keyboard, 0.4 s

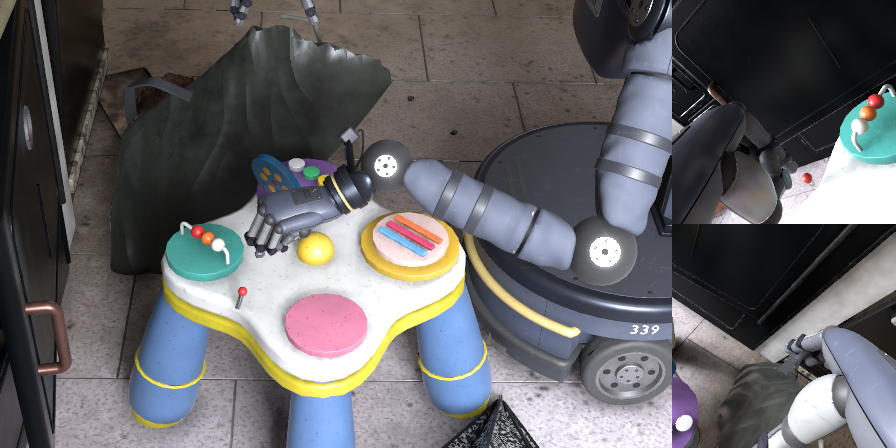R -67 882 1549, 0 100 0, -100 0 -2, 96, tips 15 -12 123, 21 106 124, 4 106 125, -13 107 122, -28 104 102. L -73 1064 1202, -39 92 -10, 89 40 23, 0, tips 21 -44 80, 18 -48 125, 6 -44 74, -10 -40 67, -22 -39 60. Camera 1499, 2 64 77, 100 -3 0

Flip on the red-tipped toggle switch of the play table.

L> a1 f37
